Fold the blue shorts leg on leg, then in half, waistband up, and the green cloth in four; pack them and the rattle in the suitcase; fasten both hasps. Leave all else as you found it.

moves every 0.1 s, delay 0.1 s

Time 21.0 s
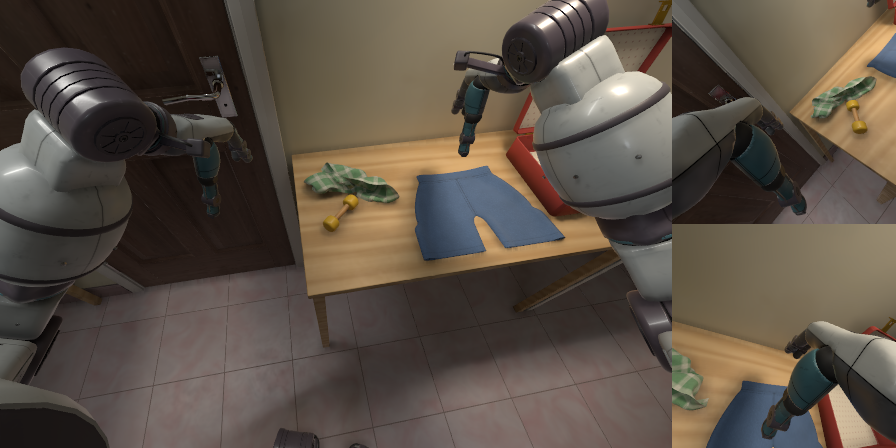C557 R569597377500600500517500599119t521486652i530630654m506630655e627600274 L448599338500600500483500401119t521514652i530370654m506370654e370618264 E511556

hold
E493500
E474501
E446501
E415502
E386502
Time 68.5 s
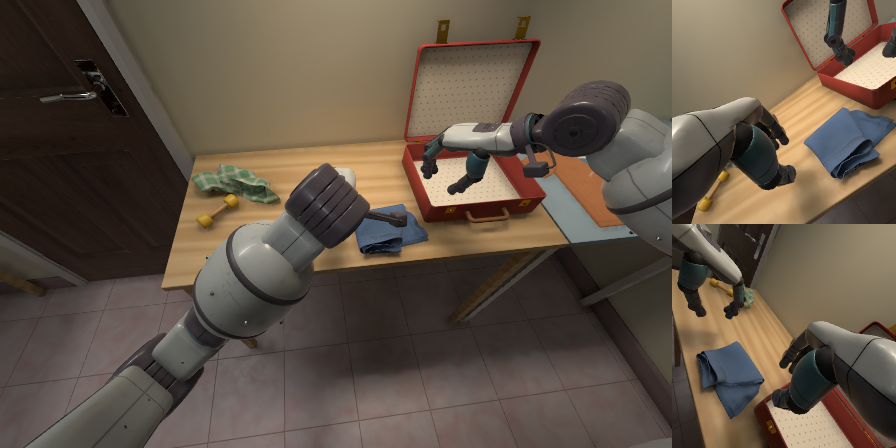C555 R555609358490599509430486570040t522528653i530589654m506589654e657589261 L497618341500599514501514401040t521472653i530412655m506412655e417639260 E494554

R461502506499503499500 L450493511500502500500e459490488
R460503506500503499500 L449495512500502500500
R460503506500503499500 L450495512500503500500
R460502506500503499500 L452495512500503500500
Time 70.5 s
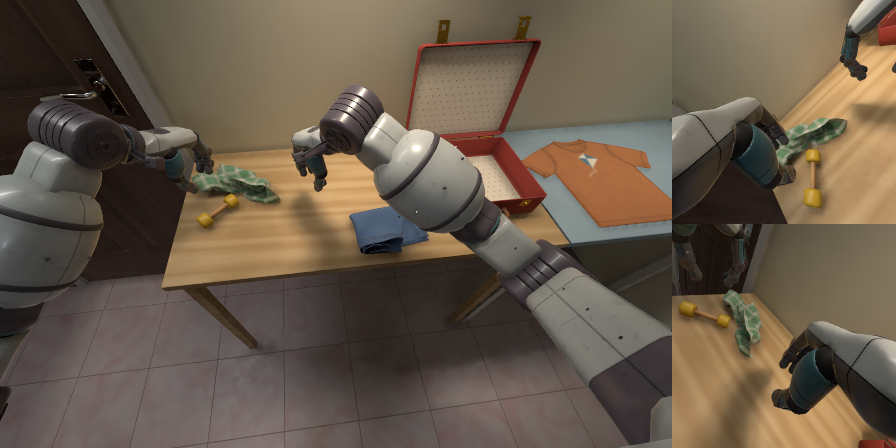C555 R482623371498600502447497585040t522528653i530589654m506589654e590617303 L416616366502599510478511403040t521472653i530412655m506412655e368616241 E494554

R475510506499502500500 L477504512499503500500
R477510505499502500500 L479504511499502500500
R478509505500502499500 L481504511500502500500
R479509505500502499500 L482503510500502500500
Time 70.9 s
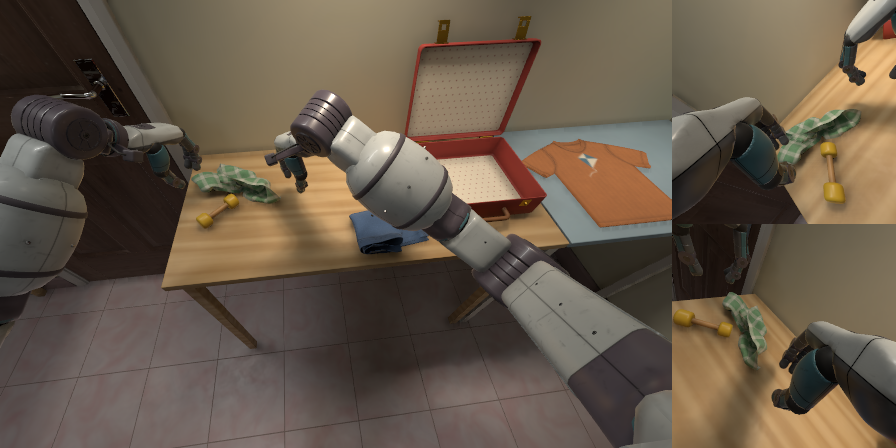C555 R472628373499600501450499587040t522528653i530589654m506589654e580618305 L406618370502600509474509404040t521472653i530412655m506412655e366613242 E494554

R480508505500502500500 L483503509500502500500
R482509505500502500500 L483504509
R483508504 L485504509500501500500
R485507504500501500500 L486503508500502500500
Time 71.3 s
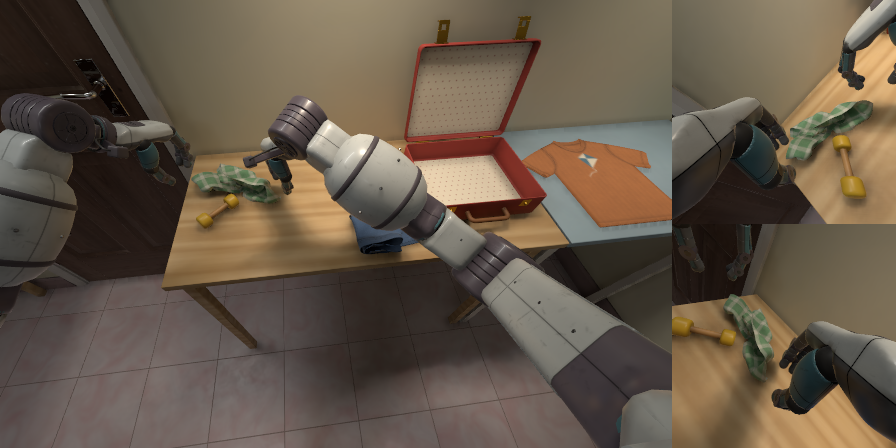C555 R463631376500600500453500588040t522528653i530589654m506589654e572619306 L399620374503600509472509404040t521472653i530412655m506412655e365611243 E494554

R486505504500501500500 L488503506
R492503503500501500500 L493501504
hold
hold
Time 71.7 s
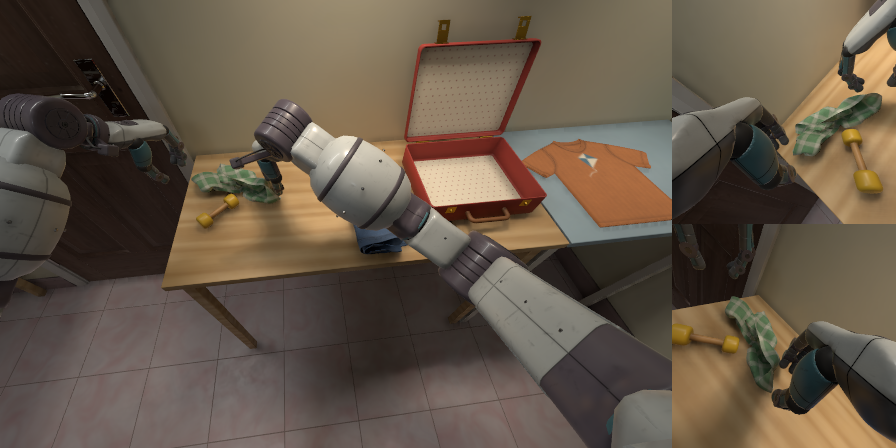C555 R459633377500600500454500589040t522528653i530589654m506589654e568619307 L395620377503600509470509405040t521472653i530412655m506412655e365610244 E494554

hold
R500503500500501500500
R499506500500503500500
R499509500501504500500
